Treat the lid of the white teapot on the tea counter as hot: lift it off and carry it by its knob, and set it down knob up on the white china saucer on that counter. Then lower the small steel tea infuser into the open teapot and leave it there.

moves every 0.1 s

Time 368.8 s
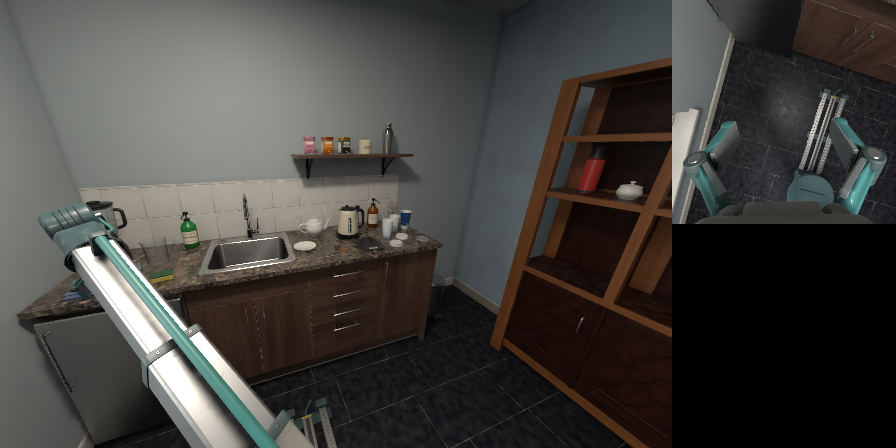C519 R355589384478590536578494562096e387549352

hold
B502500500
B508500500
B516500500
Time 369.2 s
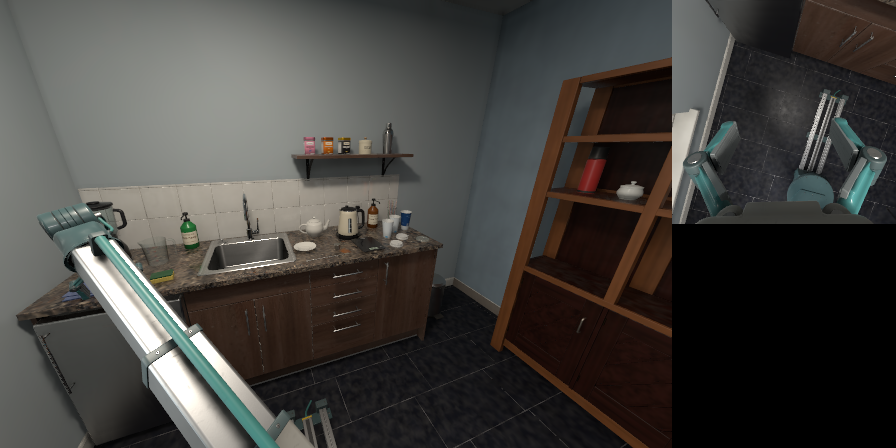C519 R355589384478590537578494562096e387549351

B524500500
B531500500
B539500500
B546500500
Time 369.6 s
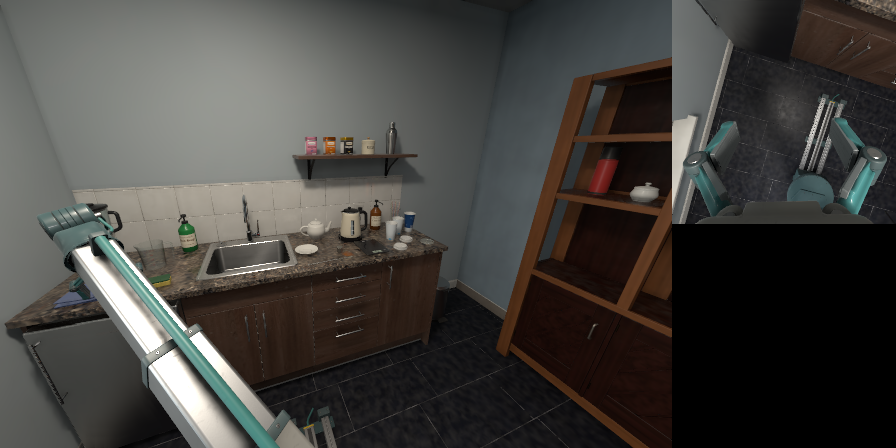C519 R355589384478590537578494562096e388549349

B552500500
B557500500
B562500500
B567500499
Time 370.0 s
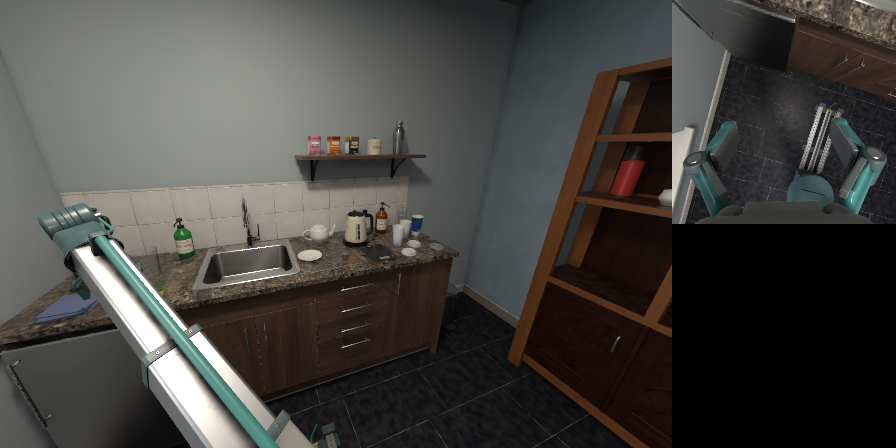C519 R355589384478590537578494562096e388549348

B570500499
B573500500
B574500500
B575500500
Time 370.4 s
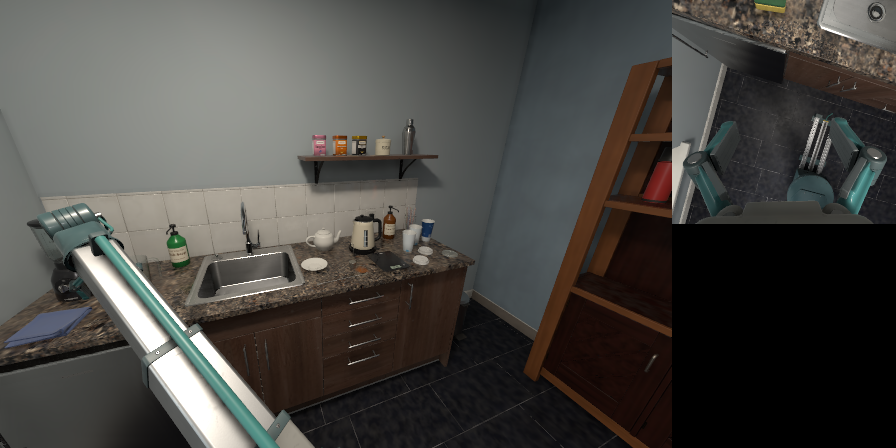C519 R355590384478590537578494562096e389549348

B575500500
B574500500
B572500500
B569500500
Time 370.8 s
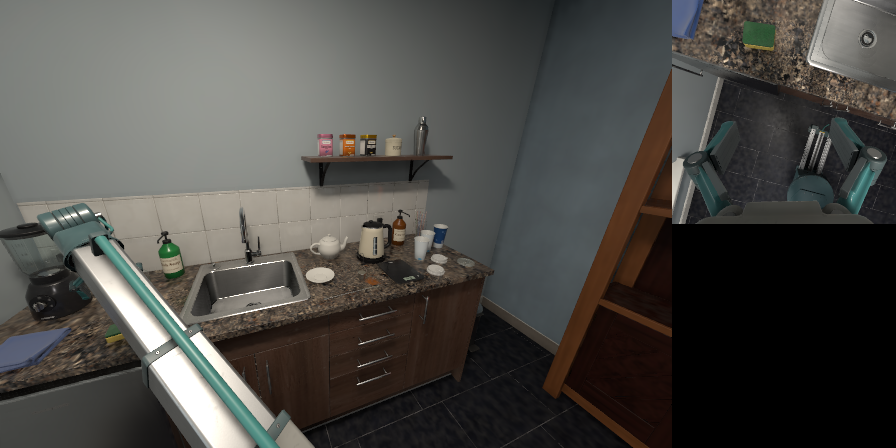C519 R355590384478590536578494562096e388549348

B566500500
B562500499
B556500499
B550500500
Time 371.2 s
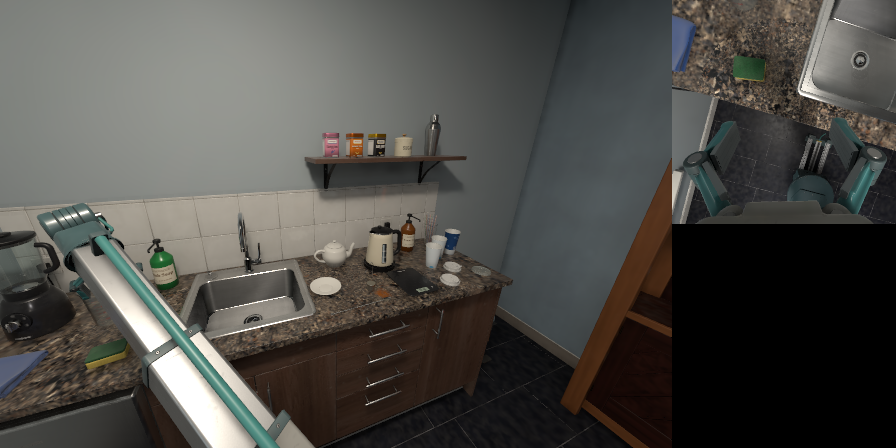C519 R355590384478590536578494562096e388549349

B544500500
B538500500
B530500500
B522500500
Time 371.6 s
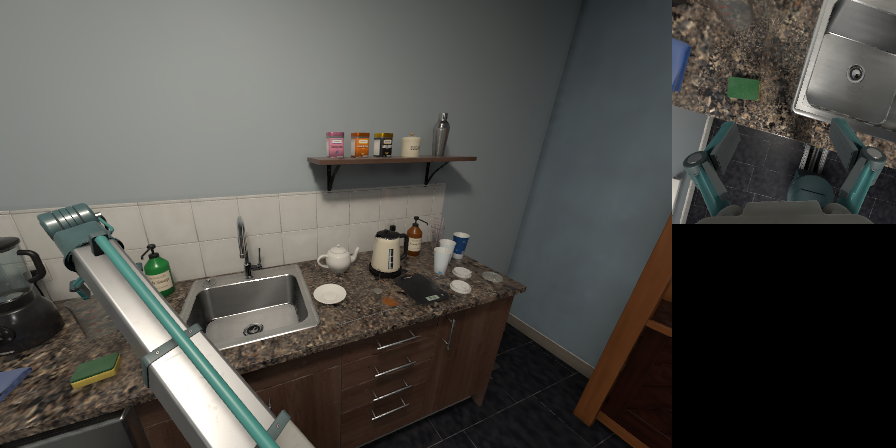C519 R355590384478590536578494562096e388549350

B514500500
hold
hold
hold
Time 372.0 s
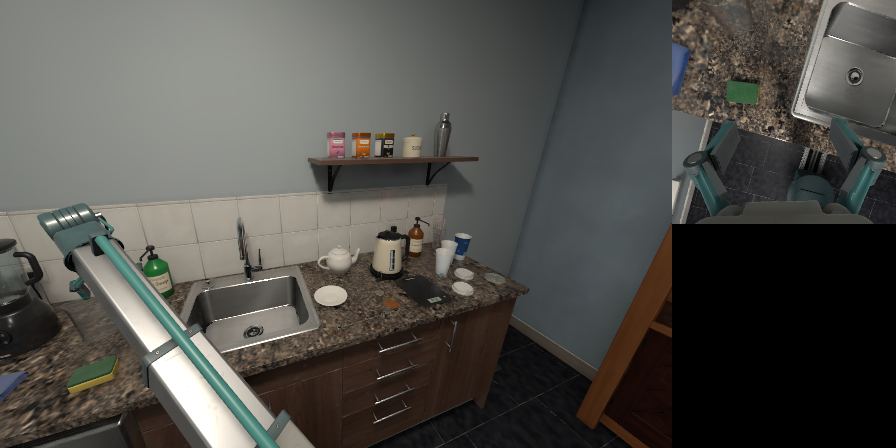C519 R355589384478590536578494562096e387549352

hold
hold
hold
hold
R506501506500501500500
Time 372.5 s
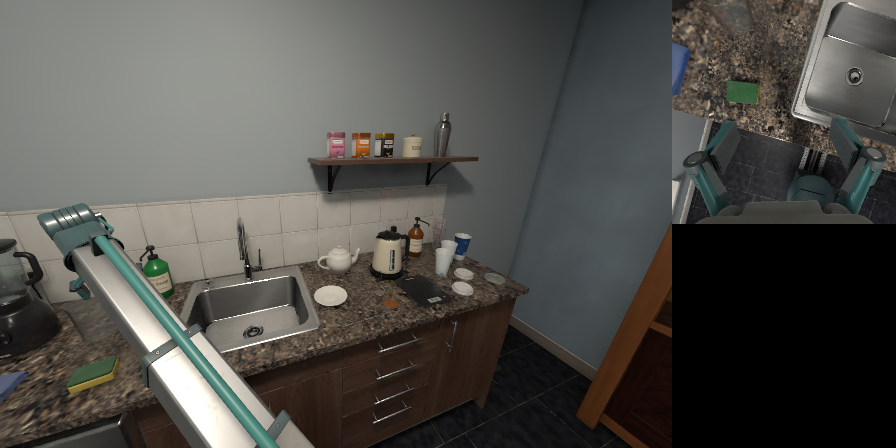C519 R355589384478590537578494562096e387549352

R514502513501502500500
R526503524502503501500
R537504533502505501500
R545505541503506502500
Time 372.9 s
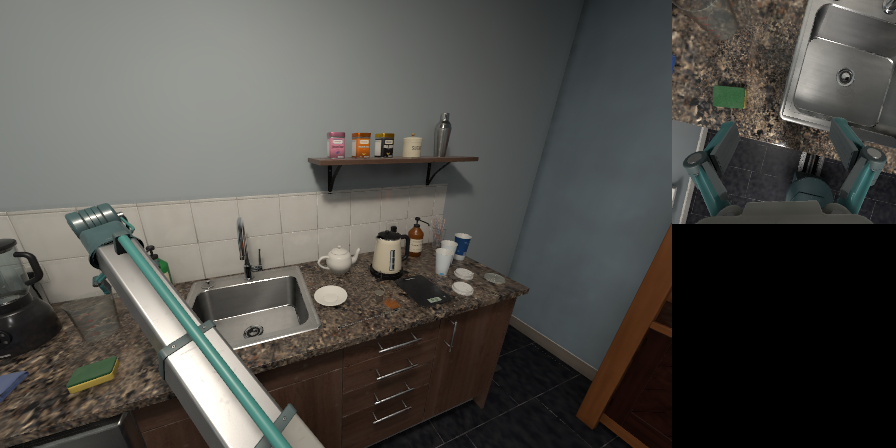C519 R364591392479590539581494558096e394551356

R550505546503507502500
R552506548503507502500
R552506548503507501500
R553506548504507501500
